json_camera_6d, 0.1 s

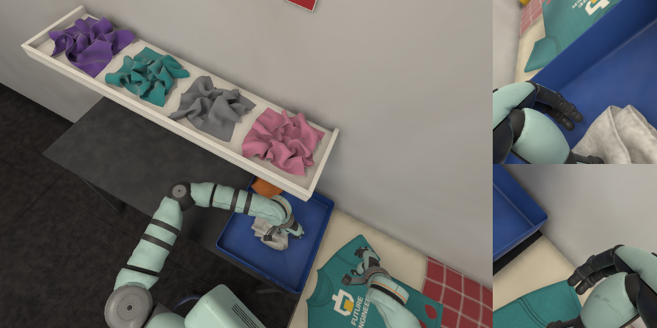R 339 305 814, -12 45 89, 46 -77 45, 43, tips 12 11 105, 17 67 105, 3 67 105. L 148 252 949, -19 43 88, -96 -27 -7, 42, tips 13 -12 105, 18 -66 106, 3 -67 106. Base. Camera 1776, 12 -45 -89
{"right": {"position": [0.339, 0.305, 0.814], "rotation": [-0.879, -0.462, 0.115, 0.461, -0.765, 0.449], "gripper": 0.043, "thumb": [0.012, 0.011, 0.105], "index": [0.017, 0.067, 0.105], "middle": [0.003, 0.067, 0.105]}, "left": {"position": [0.148, 0.252, 0.949], "rotation": [-0.211, 0.861, -0.463, -0.960, -0.273, -0.069], "gripper": 0.042, "thumb": [0.013, -0.012, 0.105], "index": [0.018, -0.066, 0.106], "middle": [0.003, -0.067, 0.106]}, "base": [0.000, 0.000, 0.000]}

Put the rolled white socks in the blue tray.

{"right": {"position": [0.339, 0.305, 0.814], "rotation": [-0.880, -0.461, 0.116, 0.461, -0.766, 0.449], "gripper": 0.043, "thumb": [0.012, 0.011, 0.105], "index": [0.017, 0.066, 0.105], "middle": [0.003, 0.066, 0.105]}, "left": {"position": [0.150, 0.244, 0.934], "rotation": [-0.211, 0.860, -0.465, -0.967, -0.254, -0.031], "gripper": 0.044, "thumb": [0.013, -0.012, 0.105], "index": [0.018, -0.068, 0.106], "middle": [0.003, -0.067, 0.106]}, "base": [0.000, 0.000, 0.000]}
